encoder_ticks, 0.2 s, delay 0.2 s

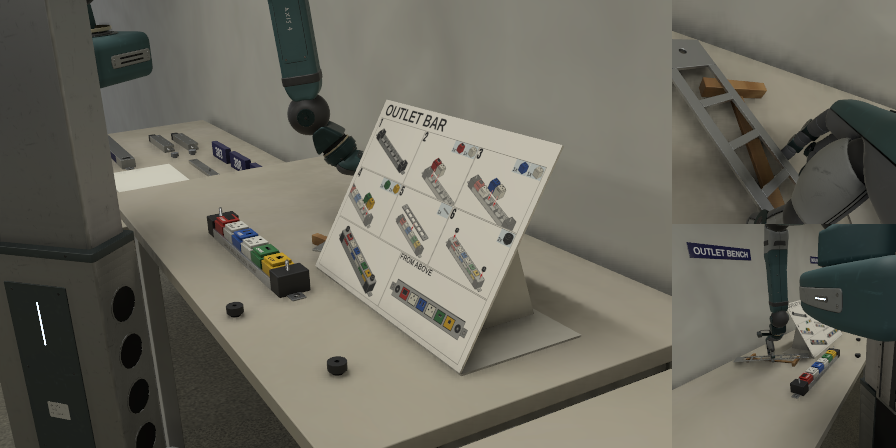R joints 75 69 105 -31 8, 214 -497 875, 9 2 -100, 15 -99 0, 39, tips 15 10 124, 15 84 125, 6 44 70. Torso joints 860. Base. Camera -1101 -952 1343, 87 36 -32, 36 -93 -6
2900,2832,3244,1695,2143,39,15,10,124,15,84,125,6,44,70,860,0,0,2048

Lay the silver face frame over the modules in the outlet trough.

2910,2841,3259,1650,2292,44,15,7,124,15,87,125,6,44,74,860,0,0,2048
